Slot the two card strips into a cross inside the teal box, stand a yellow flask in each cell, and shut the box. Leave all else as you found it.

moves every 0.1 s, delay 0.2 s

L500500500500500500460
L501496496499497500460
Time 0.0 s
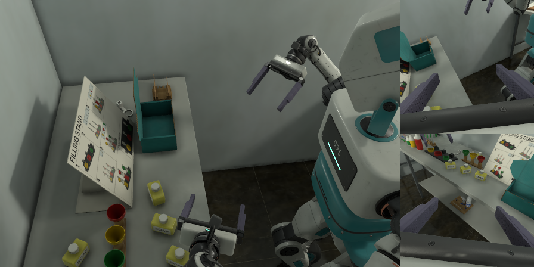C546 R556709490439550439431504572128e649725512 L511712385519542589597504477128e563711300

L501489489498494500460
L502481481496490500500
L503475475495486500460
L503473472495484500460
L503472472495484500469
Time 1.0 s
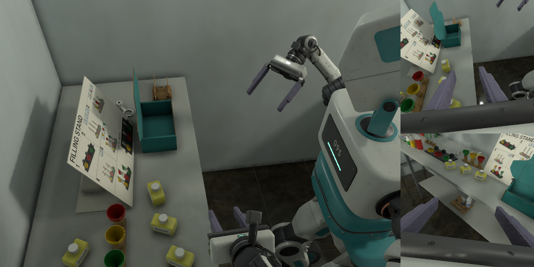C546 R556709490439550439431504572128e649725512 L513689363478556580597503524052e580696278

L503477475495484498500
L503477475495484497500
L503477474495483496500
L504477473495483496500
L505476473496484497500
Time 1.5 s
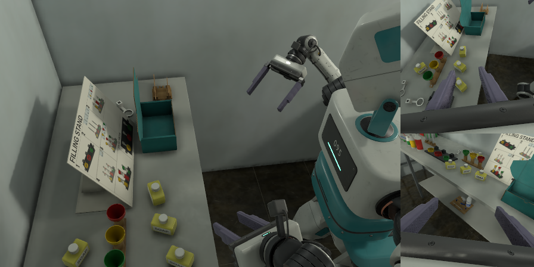C546 R556709490439550439431504572128e649725512 L514678350460564566586503550052e585687274

L504476473496484496500
L504477474496484496500
L503481478497487496500
L503486484498491497500
L502492491499494499500
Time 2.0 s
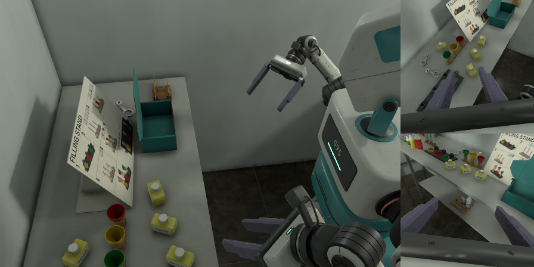C546 R556709490439550439431504572128e649725512 L517664334447572544566502575052e585676273

L501497496
L500499499
hold
hold
hold
B500500499
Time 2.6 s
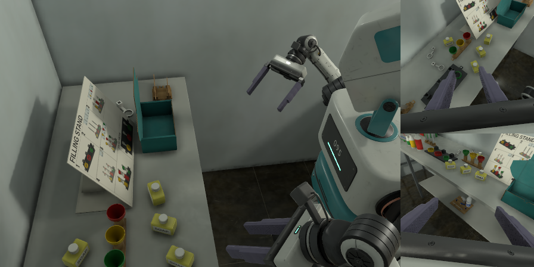C546 R556709490439550439431504572128e649725512 L517661331445573541561502579052e584674274

B500500494
B500500485
B500500474
L499500501 B500500463
R501500501 B500500454
B500500447
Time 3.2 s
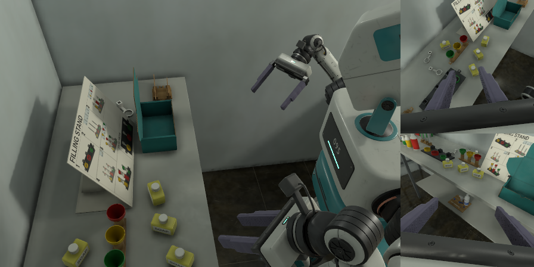C546 R563709495434550444437504577128e657725510 L512662340449573545567502574052e574674277

B500500440
L500500501 B500500433
B500500428
L500500501499501500500 B500500425
B500500423
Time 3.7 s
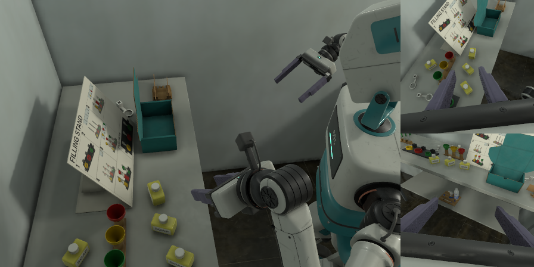C546 R583709507424550459454504589128e676725502 L500662366459573555581502558052e552674289

L500500500500500500500 B500500422
B500500423
B500500425
B500500428
B500500433
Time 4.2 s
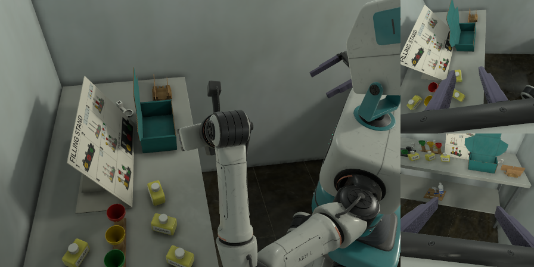C546 R618709515415550485485504599128e707725478 L495662409480574565596502528052e516674323

B500500440
B500500448
L500500499 B500500456
B500500464
B500500474
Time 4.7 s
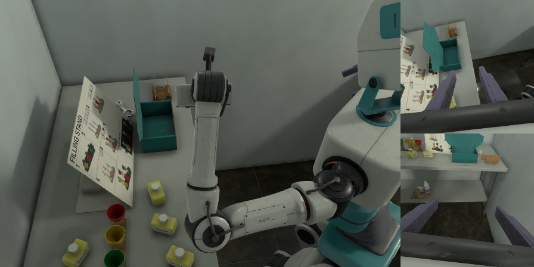C546 R641709514414550503506504600128e719725462 L498662435493574567600502508052e502674345

R499500500 L500500499 B500500485
L499500498500499500500 B501500494
R499500500 B508500499
B519500501
B532500501
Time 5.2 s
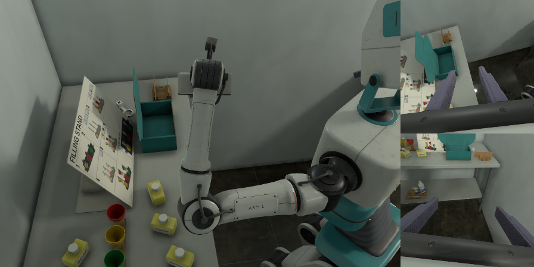C546 R648708513414550509513504599128e723725455 L500661444497573568600502502052e497674356

B543500500
L499501502 B551500500
B557500500
B561500500
B562500500
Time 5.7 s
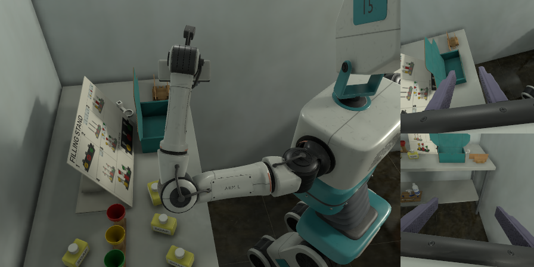C546 R631709532414550509513504599128e706725473 L483662462497573568600502502052e480674374

L500500500 B560500500
B555500500
B548500500
B538500500
B527500500
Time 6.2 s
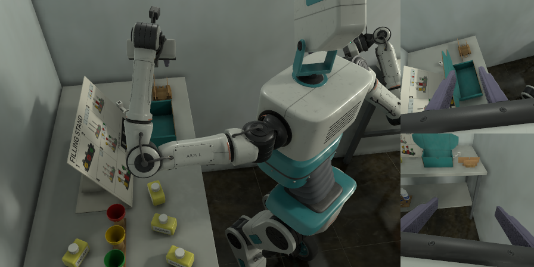C546 R611709554414550509513504599128e688725493 L463662484497574568600502502052e462674394

B515500500
B504500502
B499500509
B499500519
B500500530
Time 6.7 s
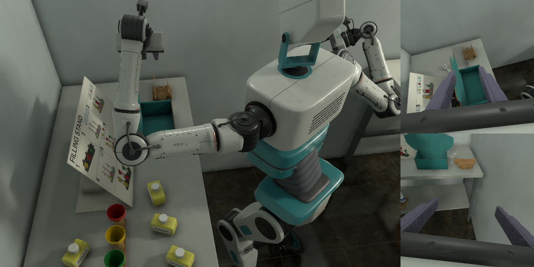C546 R604709561414550508512504599128e680725503 L456662491497574568600502502052e454674403

L499501500 B500500540
R499500500 L500500499 B500500549
B501500557
R499500500 L500500499 B501500563
B500500569
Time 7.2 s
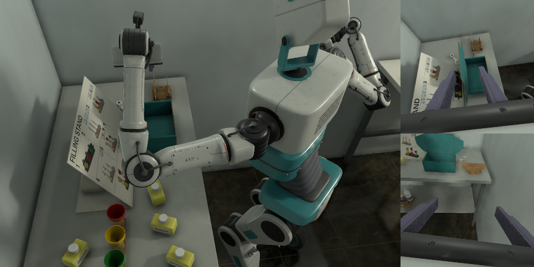C546 R585709563414550494495504600128e670725518 L452662469485573566598502519052e465674381

L500500499 B500500574
B500500576
B500500577
R500500500 B500500577
B500500576
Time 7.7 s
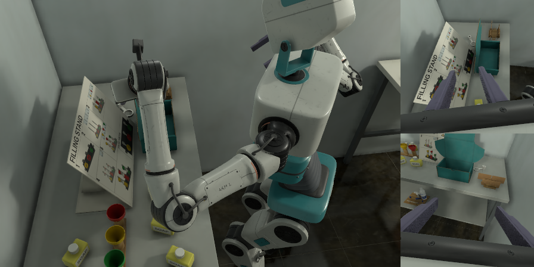C546 R557709560418550472470504595128e653725536 L452662435469573560590502543052e484674357

B500500572
B500500567
B500500561
B500500554
B500500546
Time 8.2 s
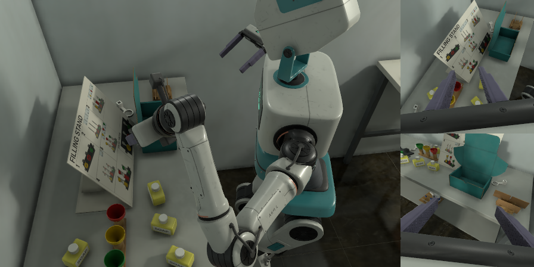C546 R526709548430550449443504582128e622725555 L463662397453573549573502568052e520674330

B500500536
R501500501 L499500501 B500500526
B500500516
L499500501
L500500501
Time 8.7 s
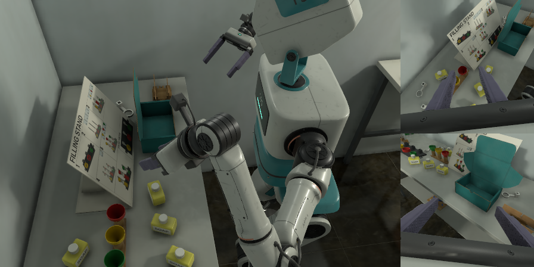C546 R515709540437550441433504574128e609725559 L471662383447573542564502577052e536674323

hold
hold
hold
R489505505500505500460
R477511511501510499460
R467517515501514498460
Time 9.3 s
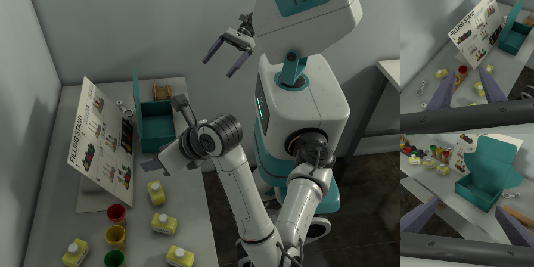C546 R514709541436550441434504575128e609726559 L471662383447574542564502577052e536674323

R460520519501517498460
R457521521502519499460
R457521521502519499460
R457521521501519498470
R458521522501520498500
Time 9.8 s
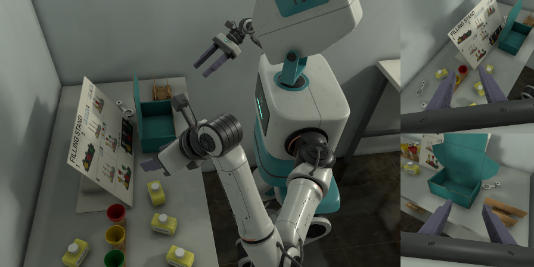C546 R494719550424553463459504591047e605726562 L471662383447574542564502577052e536674323

R461519520501520497500
R465516518501519496500
R469514516501519496500
R473512515501519495500
R477509513501518494500
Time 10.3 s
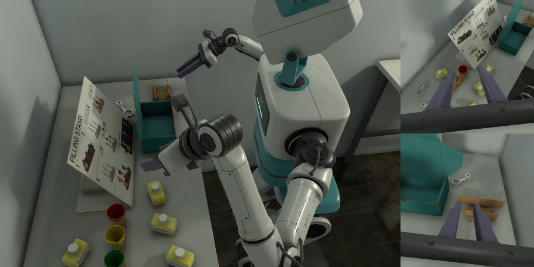C546 R473730561419559492493504600028e593723571 L471662383447574542564502577052e536674323

R480507511500518493500
R483505509499518493500
R485504508499517493500
R486504507498517492500
R488503507497517493500
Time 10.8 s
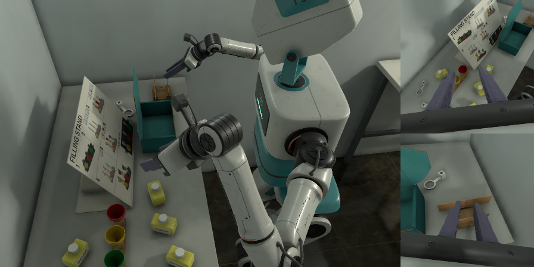C546 R461734567429568518528503596028e572714582 L471662383447574542564502577052e536674323

R490502507497517493500
R491502506497516494500e462502493
R491502505496516494500
R491503502495516494500e462512484
R491500502496517495500e465501488
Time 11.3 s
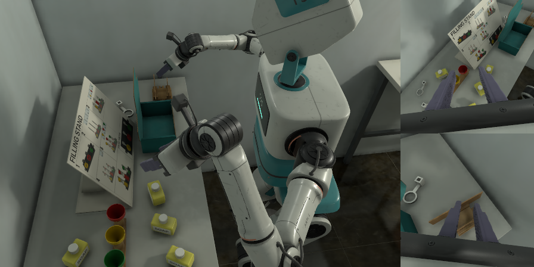C546 R455735571448578535557502582028e550709582 L471662383447574542564502577052e536674323

R492500503496517495500e468493490
R493499503495517495500e471490491
R494499503495517496500e475489492
R494500502495517496500e477488492
R494501502494517496500e479487492
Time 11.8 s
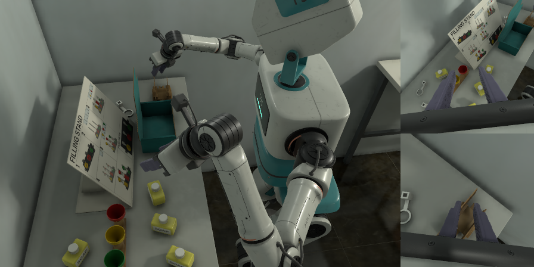C546 R451736573467585541579501561028e535707577 L471662383447574542564502577052e536674323

R494502502494517497500e482487493
R495503502494517498500e484487494
R496505501494517498500e485489493
R496508501494516498500e488492493
R497513500495512499500e494494497
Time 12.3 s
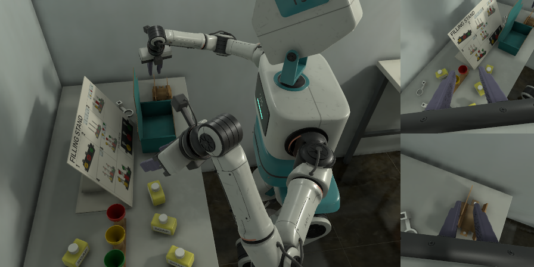C546 R448737574487591539595500532028e524700573 L471662383447574542564502577052e536674323

R499516500498507500500e500496501
R500512501e502499502
hold
R500500500499500500500
hold
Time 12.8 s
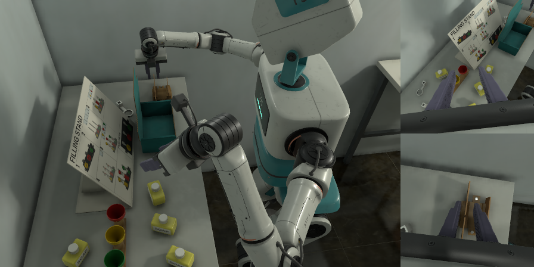C546 R447743575496594535599500513028e520697571 L471662383447574542564502577052e536674323

R500501500500500500492
R500508500
R500516500500499500500
R500520500
R500521500
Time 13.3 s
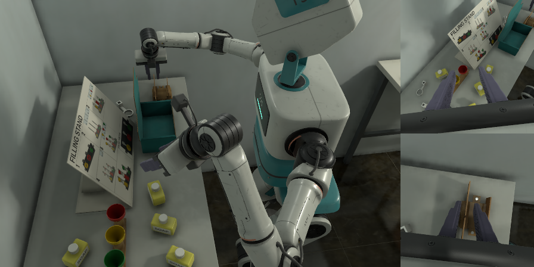C546 R447744575496594534599500513025e521697571 L471662383447574542564502577052e536674323

R500520500
R500517500
R500510500
R500504500
hold
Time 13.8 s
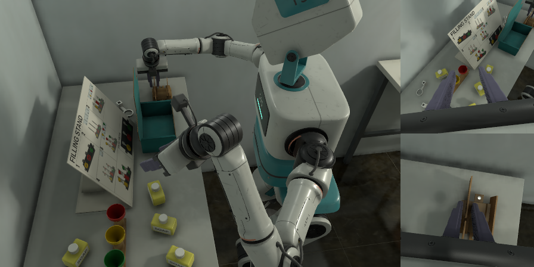C546 R447756575496594534599500513020e522701571 L471662383447574542564502577052e536674323

R500500500500500500480
hold
hold
hold
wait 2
R500499500
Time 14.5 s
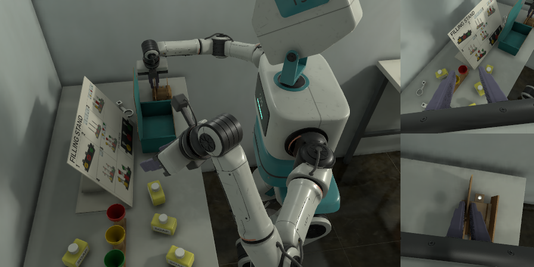C546 R447756575496594534599500513002e522701571 L471662383447574542564502577052e536674323

R500490500
R500479500
R502468495
R505460487
R509459476e495479502
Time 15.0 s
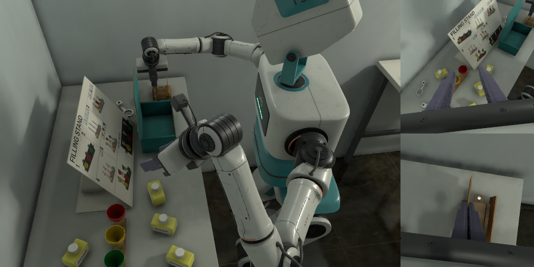C546 R447752575495594534599500514002e522700571 L471662383447574542564502577052e536674323

R513464467e495473503
R514472460e494476500
R513480454e489480494
R511489450e486482490
R509496448e482484485
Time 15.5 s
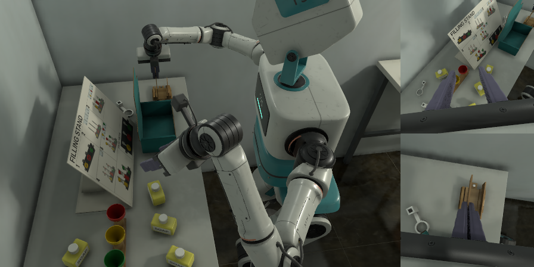C546 R453731558495594534599501514002e517687571 L471662383447574542564502577052e536674323

R508502447e481488482
R508506447e480487479
R507509449e481483479
R507510452e483481478 Le501499500
R506509461e487483481
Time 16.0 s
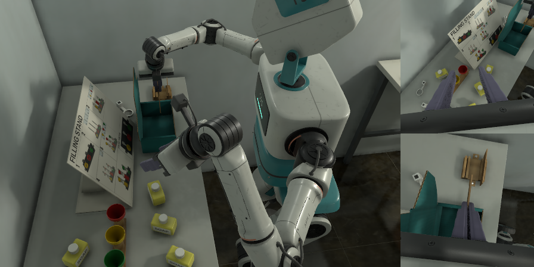C546 R457730529495594535599500513002e507678561 L471662383447574542564502577052e536673323

R504506472e490488484
R502503485e494493490
Re499497498
hold
hold
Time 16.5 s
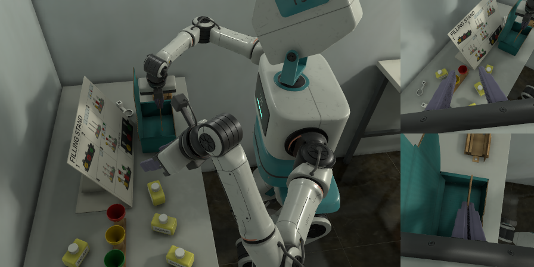C546 R459734513496594534599500513002e502673554 L471662383447574542564502577052e537673323

R497510499500500500509e499499498
R495521499e499499498
R494531499e497506496
R493536499 Le498500501
R494534499
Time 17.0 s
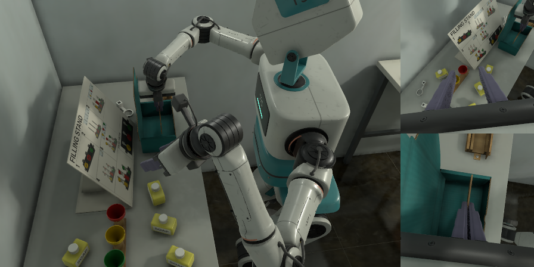C546 R458740513496594534599500513002e501673553 L471662383447574542564502577052e537673323

R496528500500500501500
R498520500
R499513500
R500508500
R499504500
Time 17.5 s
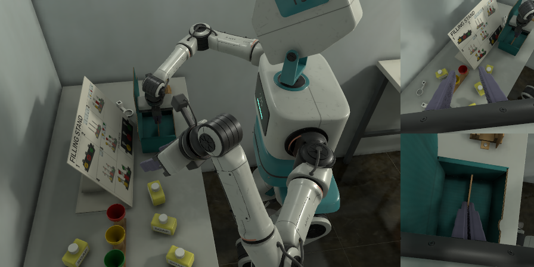C546 R456756513495594534599500513002e500680551 L471662383447574542564502577052e536673323

hold
R500500500500500500511
hold
hold
hold
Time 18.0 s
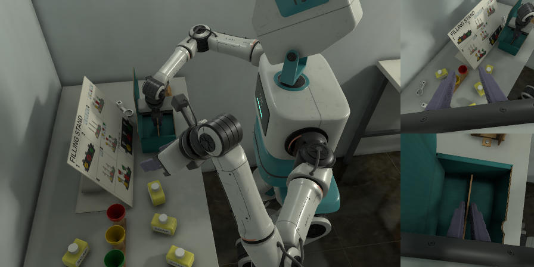C546 R455757513495594534599500513014e500680551 L471662383447574542564502577052e536674323

hold
hold
hold
hold
R500490500
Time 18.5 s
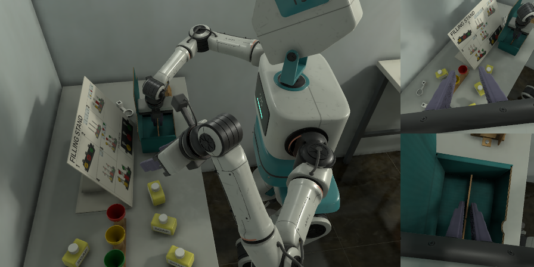C546 R455757513495594534599500513014e500680551 L471662383447574542564502577052e536674323

R501479501
R504471508
R508468517500500500514
R513469527
R517474535
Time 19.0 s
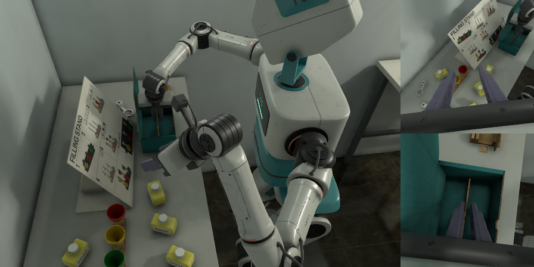C546 R457747515495594534599501513014e503675555 L471662383447574542564502577052e536674323

R516479540
R513485543
R507494546
R502501547e527500523
R498504548e525499519
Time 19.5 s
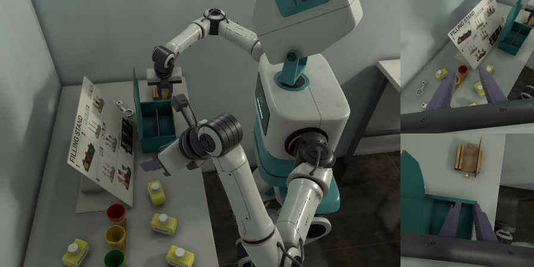C546 R465736536495594534599501513028e518672572 L471662383447573542564502577052e536674323

R496504548
R496505544
R497507538
R498512523
R499516508
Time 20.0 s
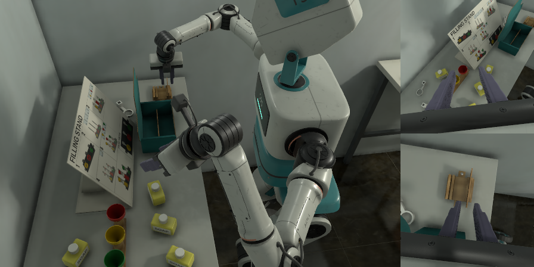C546 R464738561495594534599500513028e530673581 L471662383447574542564502577052e536674323

R499511500
R500504499
R500500500500500500500
R500500500
R500501500500500500492
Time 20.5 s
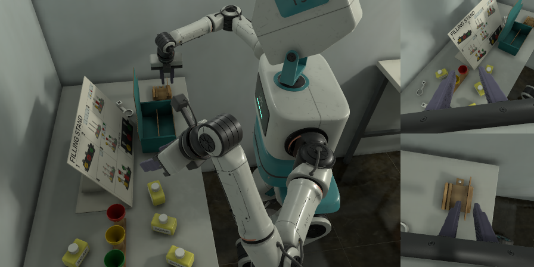C546 R463743565495594534599500513028e531675581 L471662383447574542564502577052e536674323

R500509499
R500517499
R500521500
R500521500
R500519500
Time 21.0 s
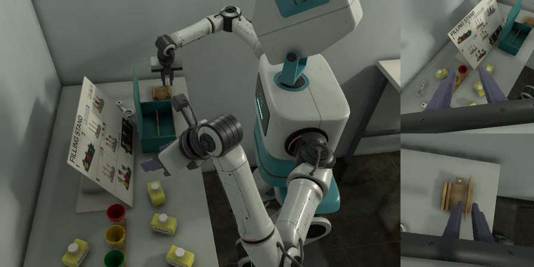C546 R463747565495594534599500513020e530676581 L471662383447574542564502577052e536674323

R500516500
R500509500
R500503500
hold
R500500500500500500480
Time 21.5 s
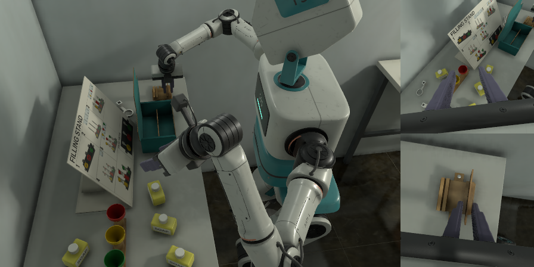C546 R463756565495594534599500513020e530679580 L471662383447574542564502577052e536674323

hold
hold
hold
R500493500
R500482500
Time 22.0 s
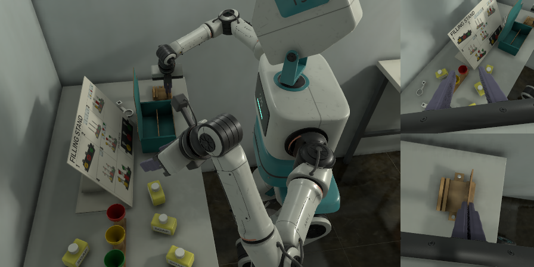C546 R463756565495594534599500513002e530679580 L471662383447574542564502577052e536674323

R500475498500496500500
R499475494500489500500
R500479491500484499500
R500483488500482499500e505492502
R500485486500482500500
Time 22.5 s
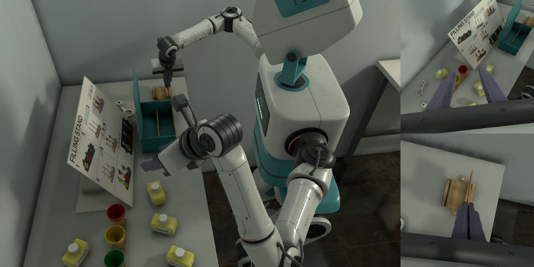C546 R463745563491594533596500528002e532676582 L471662383447574542564502577052e536674323

R500487485500482500500
R500489484500481500500
R500490482500481500500
R500490480499482500500
R500490477499482500500
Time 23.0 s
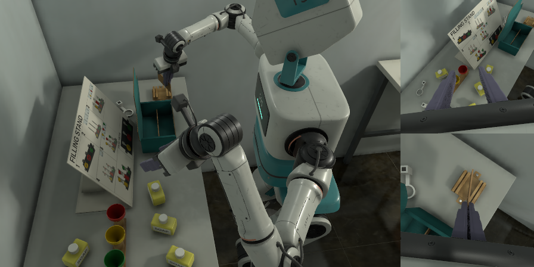C546 R463737554479594528580500560002e535674583 L471662383447574542564502577052e536674323

R501491473500481500500
R501492468500481500500
R501494464500481500500
R501496461500482500500
R501498462499482499500e487493492
